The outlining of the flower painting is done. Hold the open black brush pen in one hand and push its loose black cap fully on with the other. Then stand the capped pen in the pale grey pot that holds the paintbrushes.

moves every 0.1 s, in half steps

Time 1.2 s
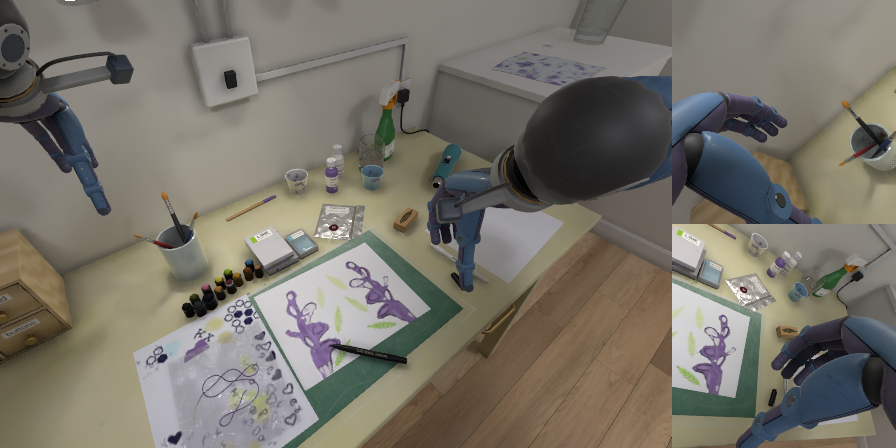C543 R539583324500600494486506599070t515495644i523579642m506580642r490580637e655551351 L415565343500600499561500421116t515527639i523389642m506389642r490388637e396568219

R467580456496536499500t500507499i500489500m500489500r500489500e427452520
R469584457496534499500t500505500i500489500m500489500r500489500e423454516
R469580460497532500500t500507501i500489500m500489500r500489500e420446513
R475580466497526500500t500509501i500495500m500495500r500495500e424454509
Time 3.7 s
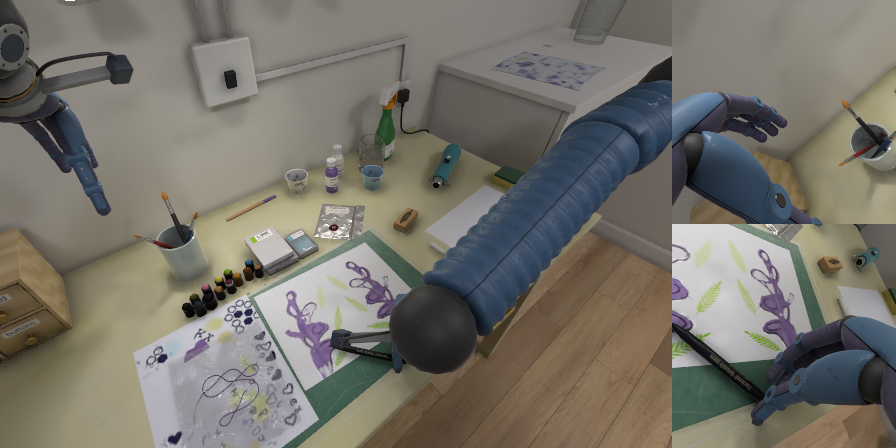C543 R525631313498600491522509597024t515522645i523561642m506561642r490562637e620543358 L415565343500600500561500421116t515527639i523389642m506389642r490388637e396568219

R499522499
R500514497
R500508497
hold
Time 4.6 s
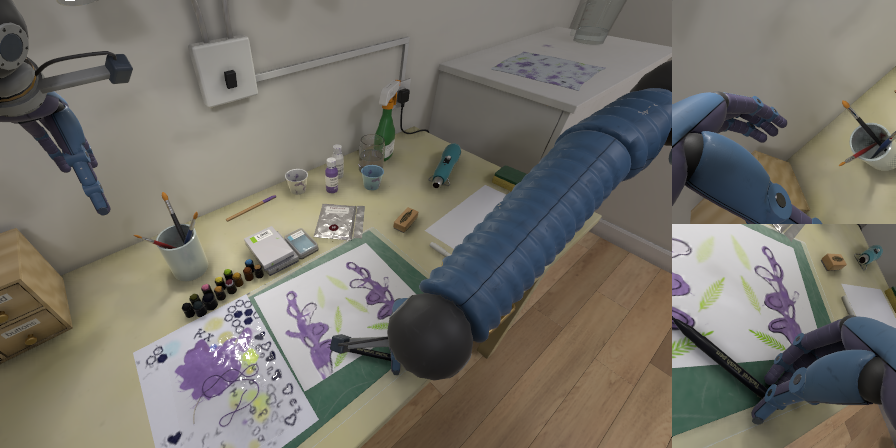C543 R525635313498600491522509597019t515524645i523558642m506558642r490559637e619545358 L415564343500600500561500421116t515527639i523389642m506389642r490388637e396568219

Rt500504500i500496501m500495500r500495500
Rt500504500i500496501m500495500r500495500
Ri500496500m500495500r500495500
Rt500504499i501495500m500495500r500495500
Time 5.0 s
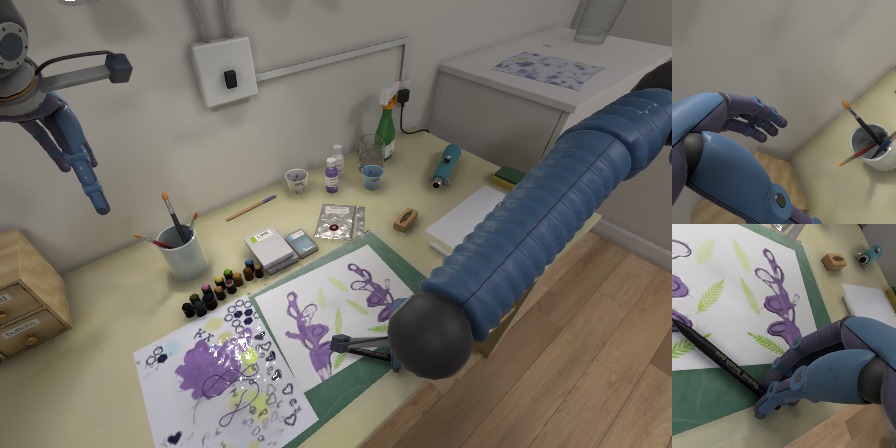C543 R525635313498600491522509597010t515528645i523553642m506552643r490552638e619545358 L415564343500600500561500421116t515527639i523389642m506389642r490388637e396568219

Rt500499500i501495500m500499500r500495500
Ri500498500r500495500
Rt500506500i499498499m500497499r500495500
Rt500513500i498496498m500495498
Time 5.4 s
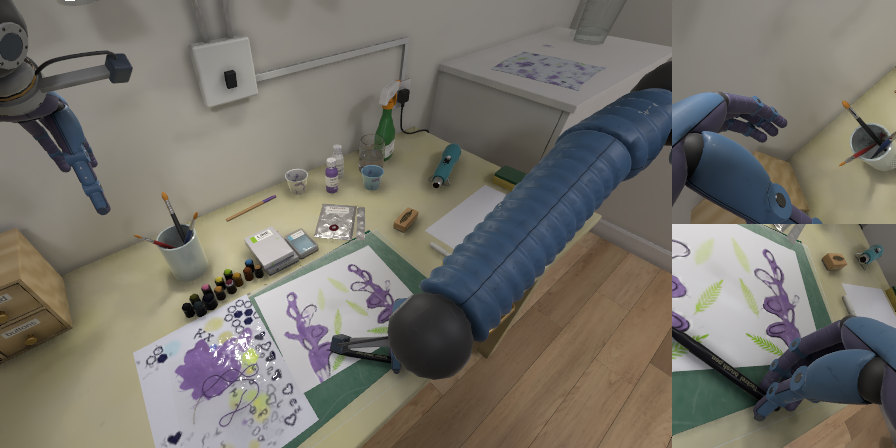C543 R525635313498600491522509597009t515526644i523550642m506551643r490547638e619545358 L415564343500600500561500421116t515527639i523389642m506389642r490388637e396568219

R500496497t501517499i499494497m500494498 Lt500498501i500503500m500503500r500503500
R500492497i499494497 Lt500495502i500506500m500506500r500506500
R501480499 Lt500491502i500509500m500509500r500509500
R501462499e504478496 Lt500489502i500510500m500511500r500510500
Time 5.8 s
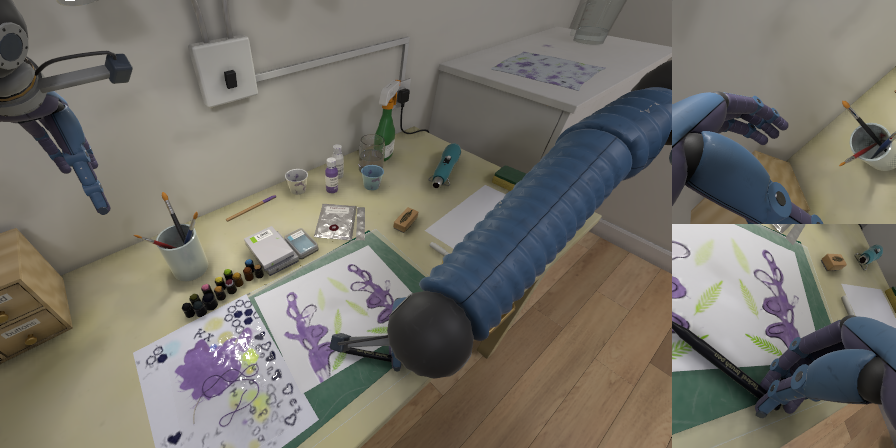C543 R525633313498600491522509597006t515529644i523550642m506551643r490545638e620544358 L415564343500600500561500421112t515522641i523395642m506395642r490394637e396568219

R500446506501498501500 Lt500490502i500511500m500511500r500511500
R499440521503496500500 Lt499493502i500511500m500511500r500511500
R502448545506494500500 L506500497500502500500t500490500i500511500m500511500r500511500
R502462572508490500500e552488491 L517502499500506500500i500511500m500511500r500511500
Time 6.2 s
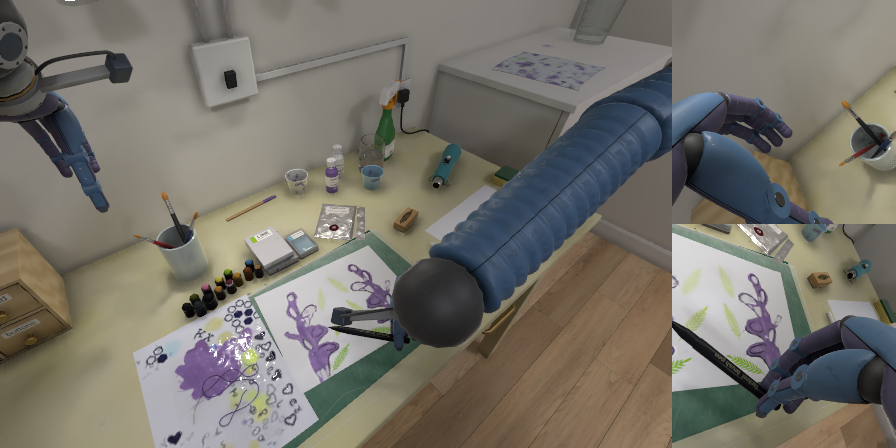C543 R525622319498600493519507598006t515529644i523550642m506551643r490544638e626538356 L416564343500600500560500420087t515510643i523409642m506409642r490408637e396568219

R502470589511488502500e558490488 L535508503500514500500t500495499i500511500m500511500r500511500
R504474596513486501500 L563514506500524500500t500496500i500511500m500511500r500511500
R505476597513486501500 L584520507500530500500t500493499i500511500m500511500r500511500
R504478599514486502500 L597524507500536500500t500491499i500511500m500511500r500511500
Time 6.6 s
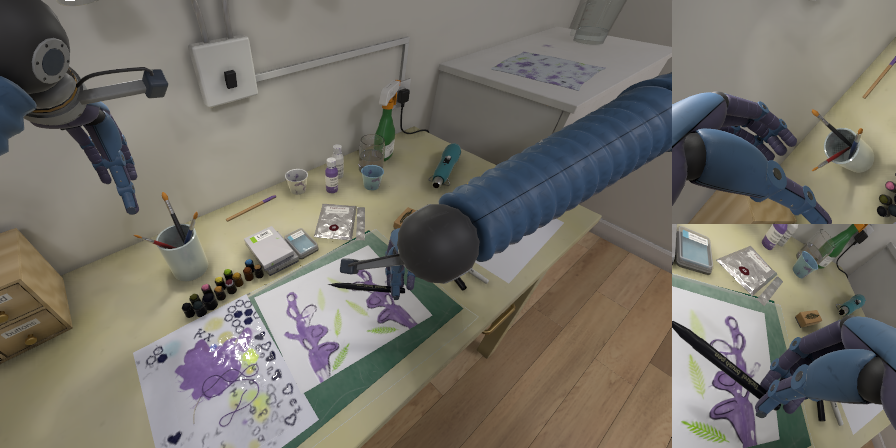C543 R526617340498600501510500600006t515529644i523550642m506551643r490544638e639537354 L428568344500600500547500412066t515504643i523423642m506423642r490422637e398571221

R504476599514486502500e549504488 L598524509500538500500t500493501i500511500m500511500r500511500
R503476598514486502500e541502488 L598526509499536499500t500493501i500511500m500511500r500511500
R503476598514486502500e535504489 L599526507499536499500t500491501i500505500m500505500r500505500
R505478597514486502500e532508489 L598526509499538499500t500489501i500505500m500505500r500505500
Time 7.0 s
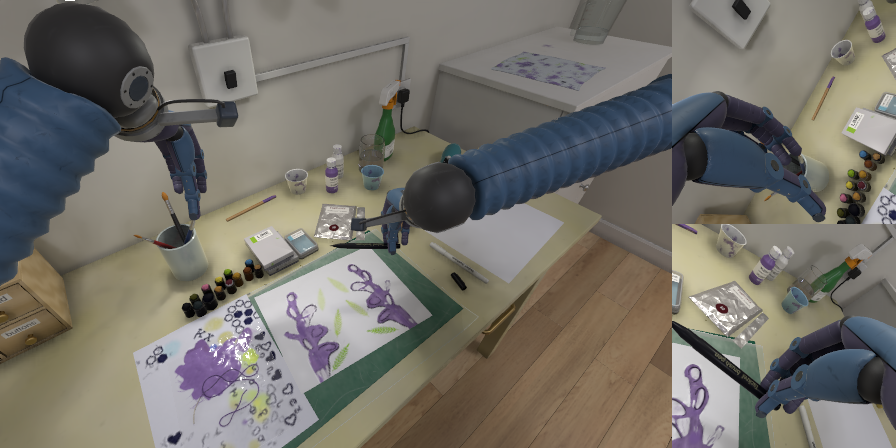C543 R526613359496600509500491600006t515529644i523550642m506551643r490544638e649538351 L447573347499600499524499403046t515496644i523435642m506435642r490434637e402576227

R505478597514486502500 L598524509499538499500t500488501e527522536
R508476597514486502500 L598524509500538500500t500488501e530520536
R512474596514486502500 L599522507500536500500t500492501i499505499m500503499e534520537
R519478594514484502500 L599526507499536499500t500501500i500501500m500501500e537524540
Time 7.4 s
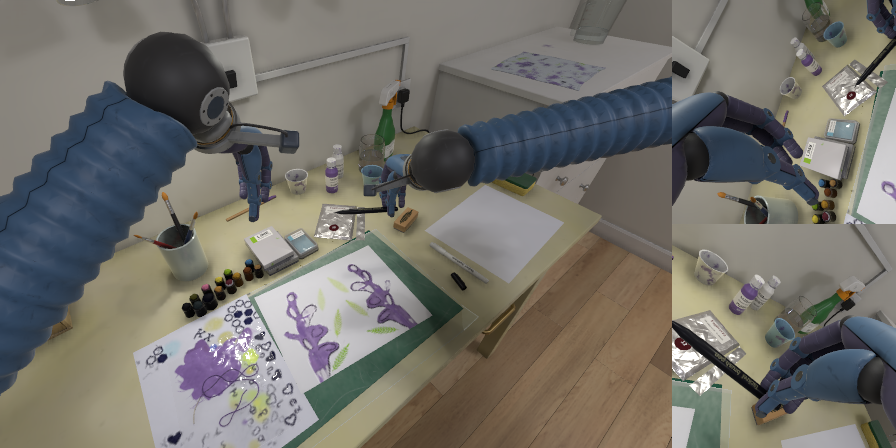C543 R528609382494598518490482598006t515529644i523550642m506551643r490544638e657539348 L469579349498600498496498400029t515482645i523438642m506438642r490437637e408580235

R521478595517482502500 L598526509499538499500t500500499
R521478595517484502500 L598526509500538500500t500496500i500501500m500501500
R521478595516484504500 L598524509500536500500t501480500i499509497m500504498
R521478593516484504500e521516492 L598524509499536499500t500499500i500499500m500499500
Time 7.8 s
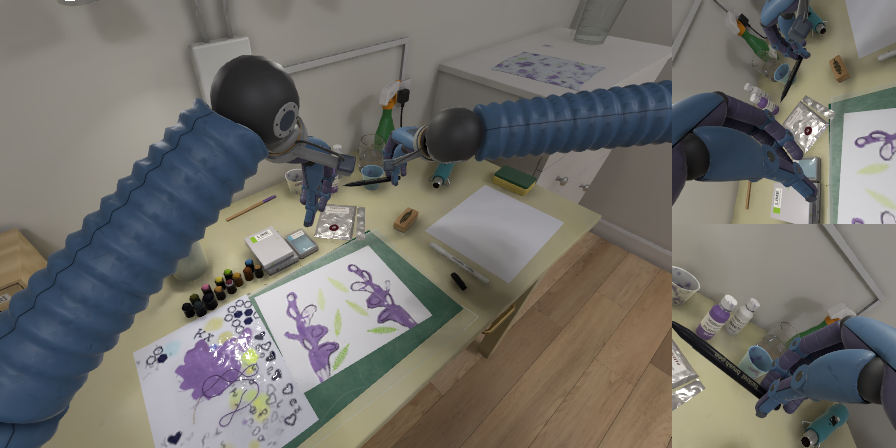C543 R532605404490596527478471593006t515529644i523550642m506551643r490544638e665543345 L490586352497600498468497405024t515479645i523441642m506440642r490438637e417585244

R521478593516484501500e517510494 L599524507499536499500t500503500
R521478590516484501500e513508495 L599524507501538499500
R519480580514486502500e508506497 L598524509501538499500
R514484556510490504500 L597524507499536499500
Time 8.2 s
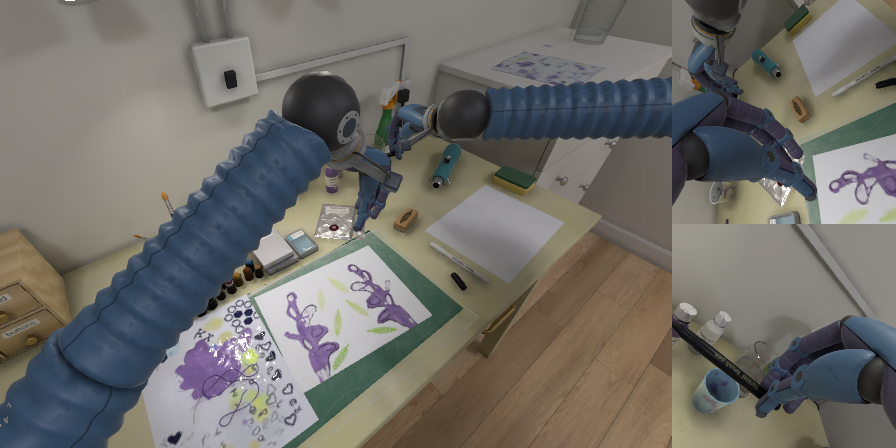C543 R537601425486592536468461586006t515529644i523550642m506551643r490544638e668544344 L512592354497600498443497418024t515478645i523439642m506439642r490438637e428588253

R507488534506494503500 L597526507499536499500
L598524509500536500500e567508545
R500494500 L599524507500538500500e556476543
R498494496503500500500 L599522507500538500500e544442541
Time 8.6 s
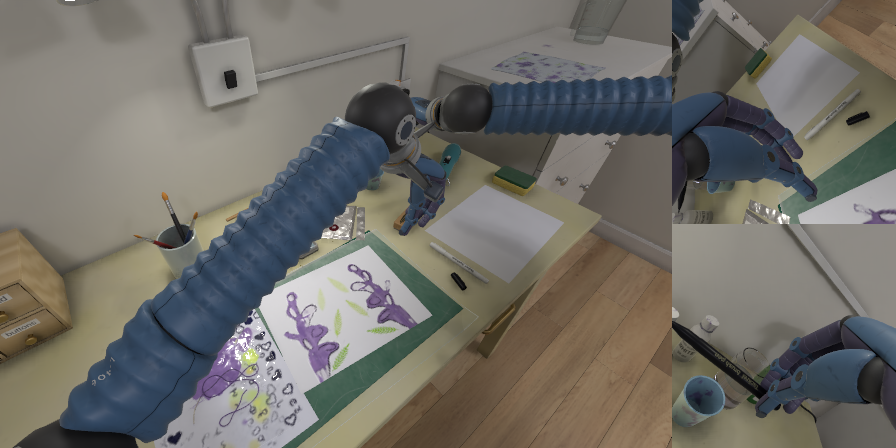C543 R538600432483591538465458584006t515529644i523550642m506551643r490544638e669544343 L536599357496600498420496440025t515478645i523439642m506439642r490438637e440588262

R498496496 L597524507500536500500e544426541
L591528508499534499500e550430538
L577538508499528499500e547436532
L553554505501520499500e535458521
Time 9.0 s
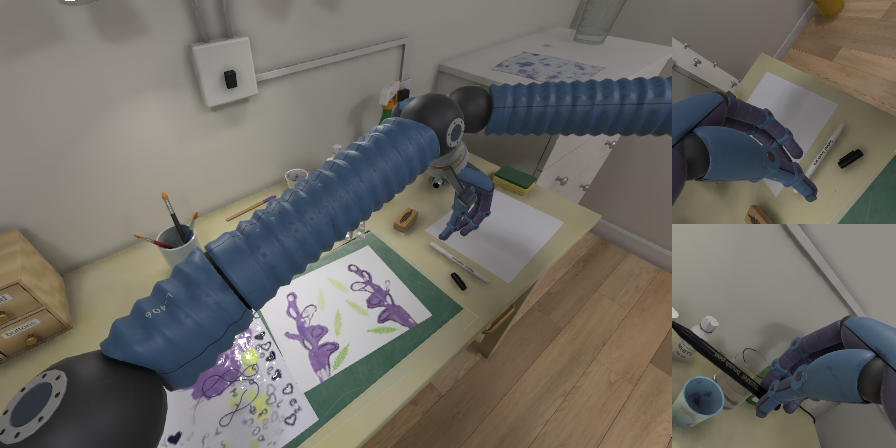C543 R538600432483590539465457583006t515529644i523550642m506551643r490544638e669544343 L556606359495600498408495462025t515478645i523439642m506439642r490438637e449572270

L530560500501512499500e522482512
L507548498e512504505
L501534496e507518504
hold
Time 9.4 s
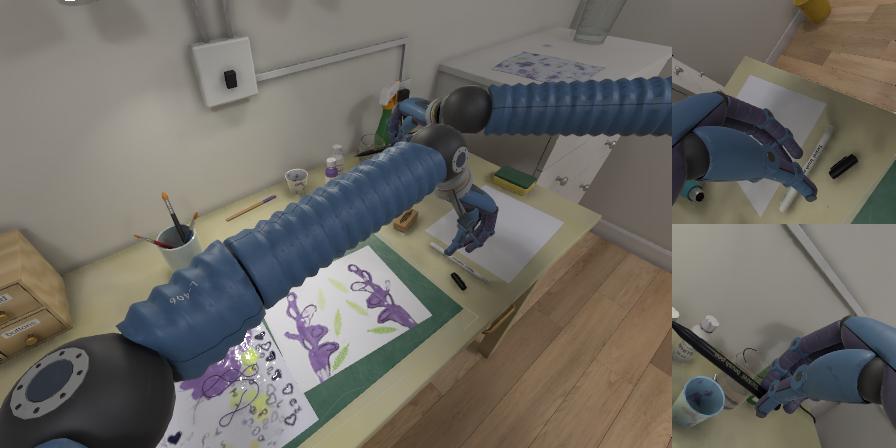C543 R538600432483590539465457583006t515529644i523550642m506551643r490544638e669544343 L560617360496600498406495467025t515478645i523439642m506439642r490438637e451570270

L500500497
hold
hold
hold
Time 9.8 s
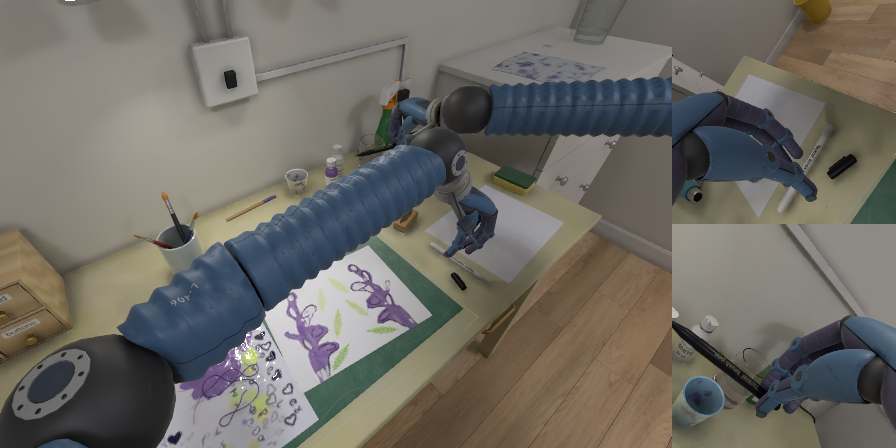C543 R538600432483590539465457583006t515529644i523550642m506551643r490544638e669544343 L560618360496600498406496467025t515478645i523439642m506439642r490438637e451570271

hold
L498494496
L498492496
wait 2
L500498497
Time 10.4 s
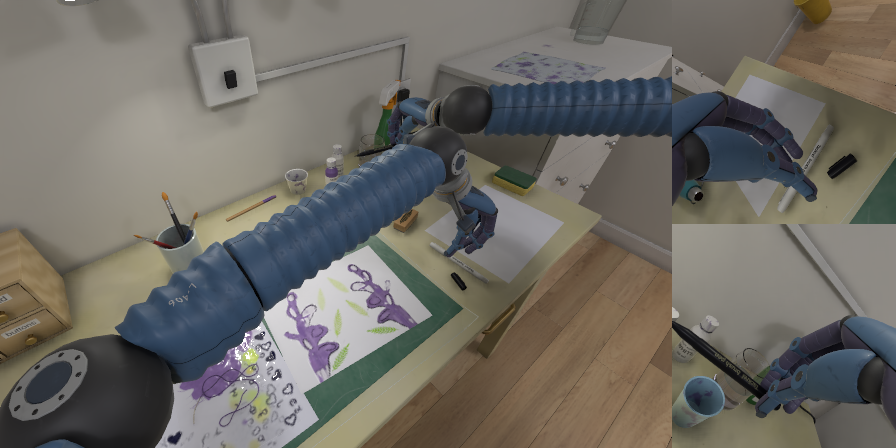C543 R538600432483590539465457583006t515529644i523550642m506551643r490544638e669544343 L560618359496600498406496467025t515478645i523439642m506439642r490438637e450570270

L502508491
L505522488
L508536483
L510548480
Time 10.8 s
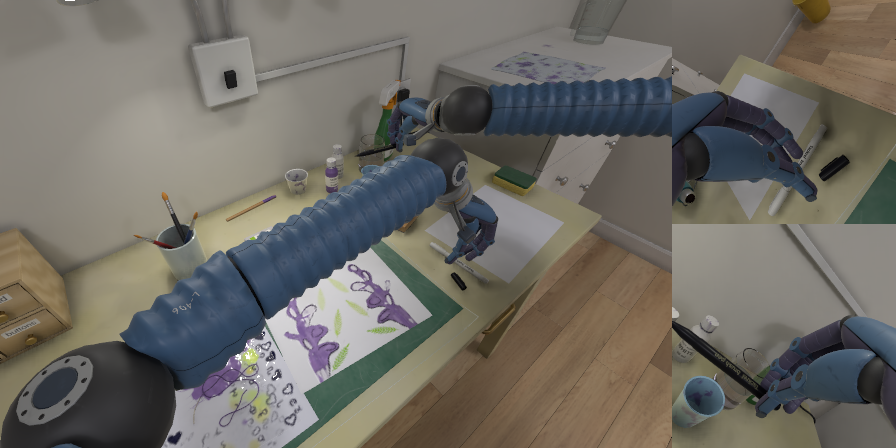C543 R538600432483590539465457583006t515529644i523550642m506551643r490544638e669544343 L561623358496600498406496467025t515478645i523439642m506439642r490438637e450573270

L509550481
L507546487e508528500
L502534491e507518501
L500522494
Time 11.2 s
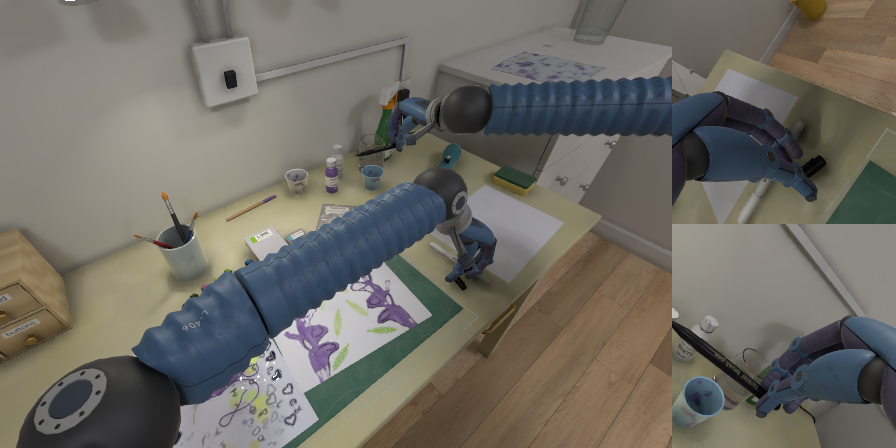C543 R538600432483590539465457583006t515529644i523550642m506551643r490544638e669544343 L562633355496600498406496467025t515478645i523439642m506439642r490438637e450578269

L500514497
L500506500
R500494497
hold
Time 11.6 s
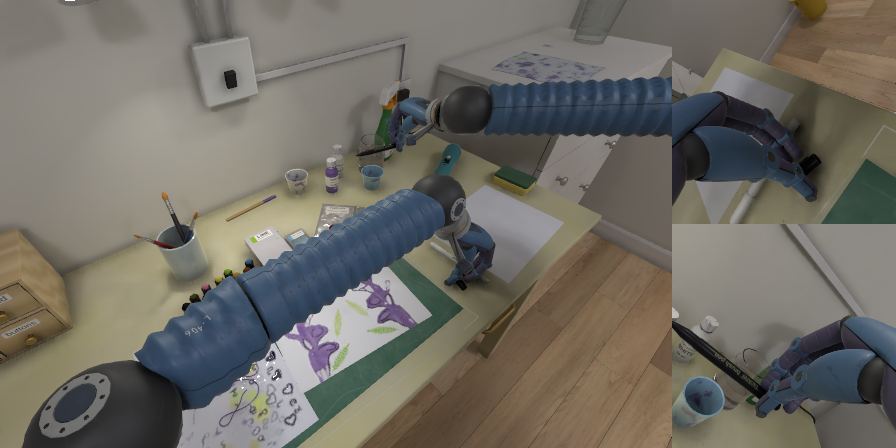C543 R538600432483590539465457583006t515529644i523550642m506551643r490544638e669544343 L563635355496600499406496467025t515479645i523439642m506439642r490438637e450579269

Lt500500499
Lm500499501
Lt499500499
Lt499499500i500501500r500501500
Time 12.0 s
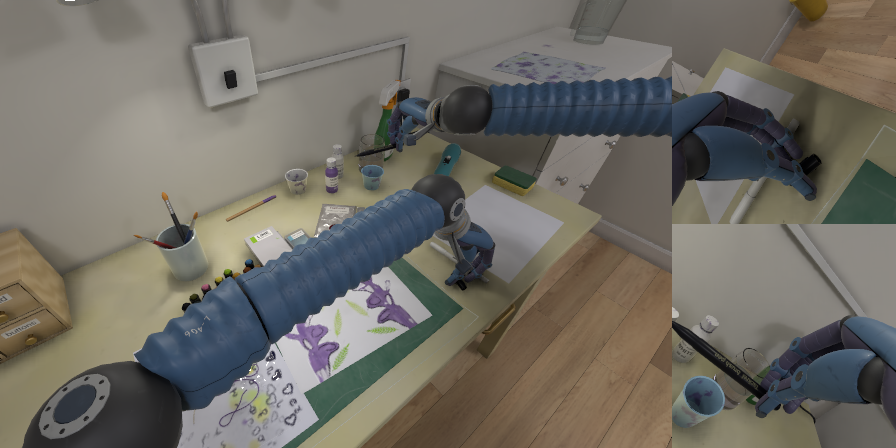C543 R538600432483590539465457583006t515529644i523550642m506551643r490544638e669544343 L563635355497600499406497467023t515477644i523439642m506439642r490438637e450580269

L496502496497500506500t500496500i500504500m500503501r500505500
L493502496496500510500t500495500i500505500m500504500
Lt500495500i500505500m500504500r500505500
Lt500495499i500505500m500504500r500505500
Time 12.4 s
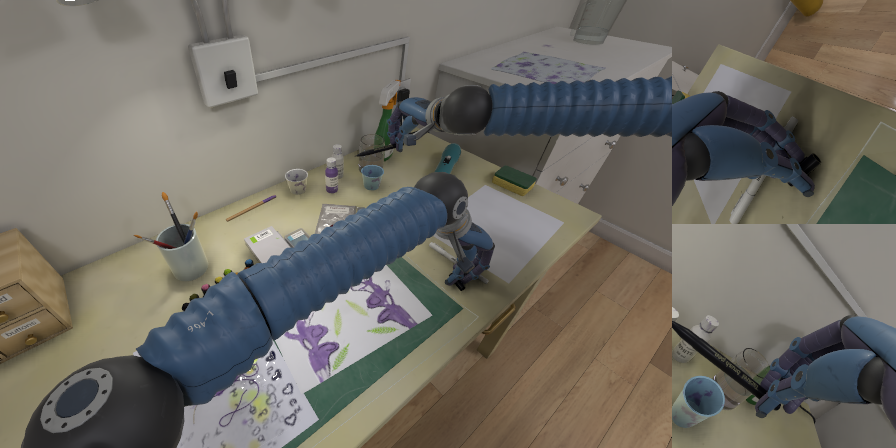C543 R538600432483590539465457583006t515529644i523550642m506551643r490544638e669544343 L562635355493600498406493467015t515473644i523444642m506444641r490443637e451578270

Lt500501500m500504501r500505500
Lt500499500i500501500m500499500r500505500
Lt500495500i499502499m500500499
Lt501490500i499502499
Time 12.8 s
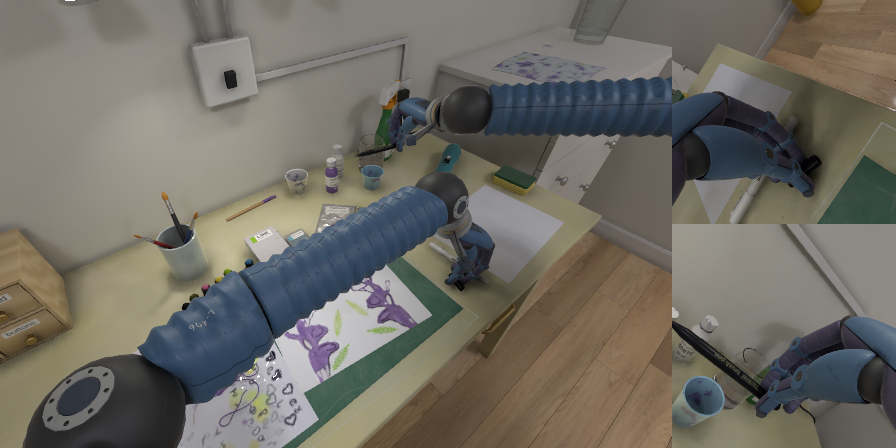C543 R538600432483590539465457583006t515529644i523550642m506551643r490544638e669544343 L562635355493600497406492467014t515473644i523445642m506445642r490448638e451578270

hold
Li500504499m500502500r500501500
Lm500503499
hold
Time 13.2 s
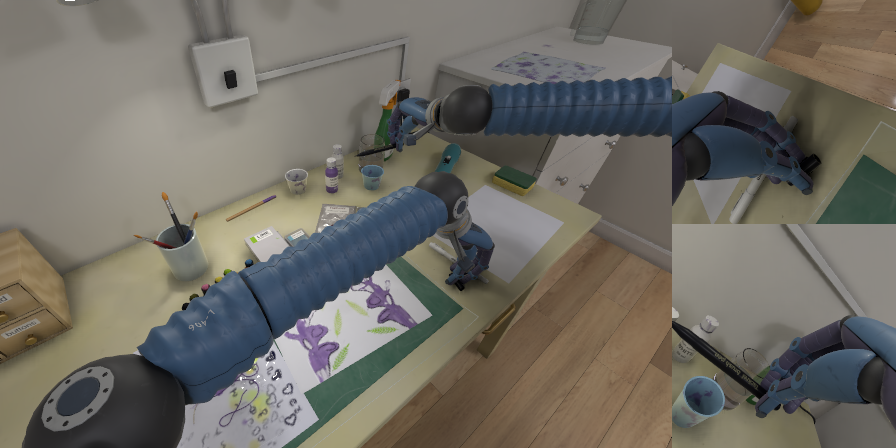C543 R538600432483590539465457583006t515529644i523550642m506551643r490544638e669544343 L562635355493600497406492467012t515472644i523445642m506444642r490449637e451578270

hold
L498494496
L498486496
L497470497
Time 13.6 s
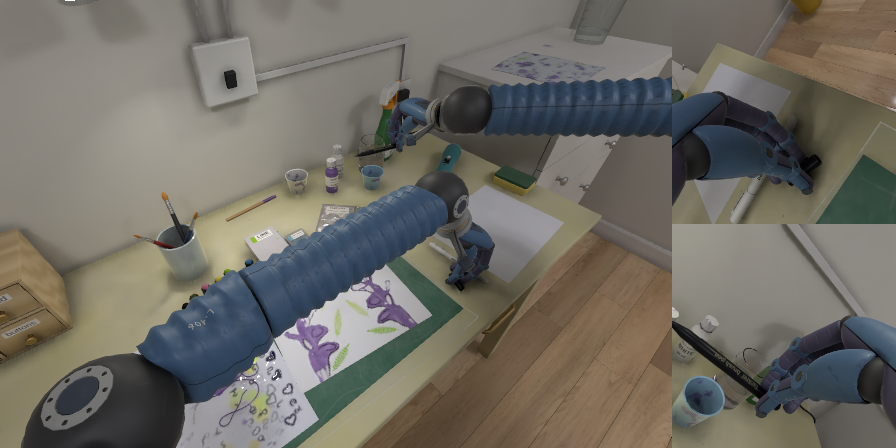C543 R538600432483590539465457583006t515529644i523550642m506551643r490544638e669544343 L561635355492600497406492467012t515472644i523445642m506445642r490450637e451577270

L494454497499498501500
L482450499497490503500
L467454500494480503500e490466496
L450466501490472505500e483466492
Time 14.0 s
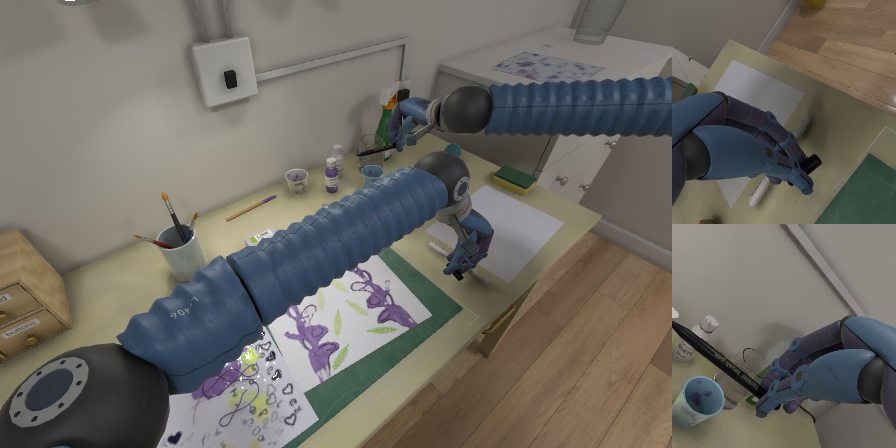C543 R538600432483590539465457583006t515529644i523550642m506551643r490544638e669544343 L559627355491599495408490462012t515472644i523445642m506445642r490450637e448571269

L442476501487468505500e480470490
L439484501487466505500e480476490
L438480503489464506500e480474490
L439482501489464506500e480476490
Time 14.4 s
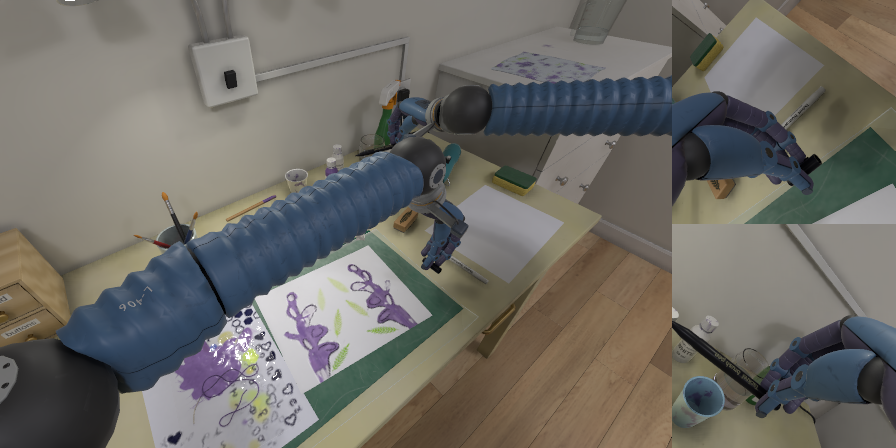C543 R538600432483590539465457583006t515529644i523550642m506551643r490544638e669544343 L545622355490598483422482440012t515472644i523445642m506445642r490450637e442563266

L438482503489464506500e483476489
L438480503489466506500e485476489
L435478503489466506500e487478491
L436484501487466505500e488482492
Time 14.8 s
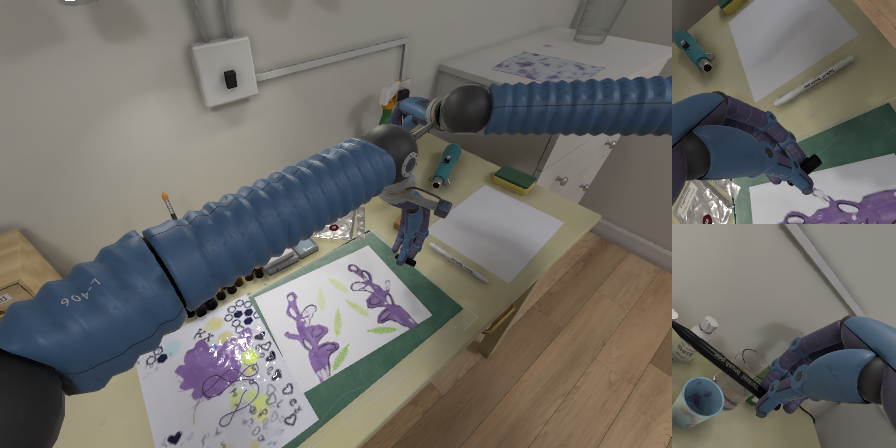C543 R538599432483590539465457583006t515529644i523550642m506551643r490544638e669544343 L531618356492596472442473423012t515472644i523445642m506445642r490450637e437557262

R500498494 L436484501487464505500e488482492
R498496485501500501500 L435480503489464506500e490476491
R496498469504500501500 L436482501489466506500e493482493
R492498441510500504500 L436478501489466506500e494482495
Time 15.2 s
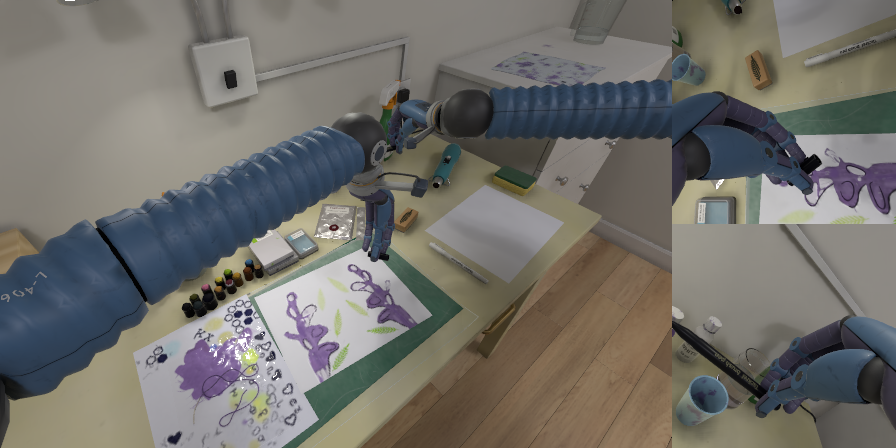C543 R538600430483590540465457583006t515529644i523550642m506551643r490544638e670545343 L519616356497593463462465415012t515472644i523445642m506445642r490450637e433551259

R487506414512500505500 L436484501489464506500e494486495
R485508399513500507500 L436482501489464506500e494482492
R483506392516498506500 L436480501489466506500e495482493
R483508389517498508500 L435482500489466506500e495484493
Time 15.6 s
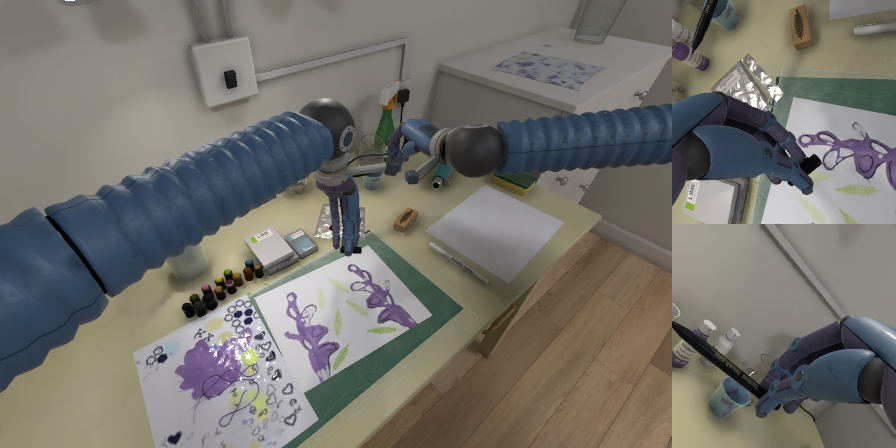C543 R535601412479585548467447578006t515529644i523550642m506551643r490544638e674548341 L505612356504589455487456411012t515472644i523445642m506445642r490450637e429546256

R483514392516500506500 L435486500487466505500e497494497
R482508393516500506500 L435480503489466506500e500486497
R483510392516500506500 L436482501489466506500e501488499
R480506400516500506500 L439480501489466506500e503488500
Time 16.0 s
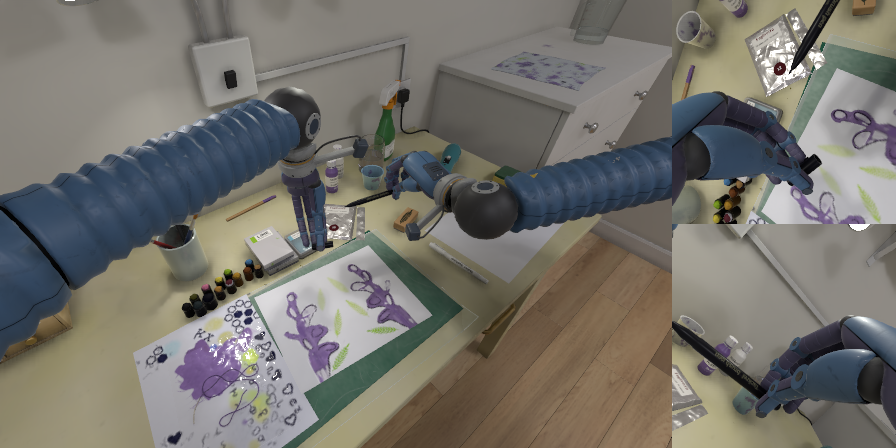C543 R531604389475577558470436571006t515529644i523550642m506551643r490544638e672552342 L492609357513585450512448415012t515472644i523445642m506445642r490450637e427542253

R475506412512500505500 L445484501489468506500
R469504436509500502500 L466488504493476505500
R466498458 L490488507496486502500
R472498474e458496519 L506494505499494501500
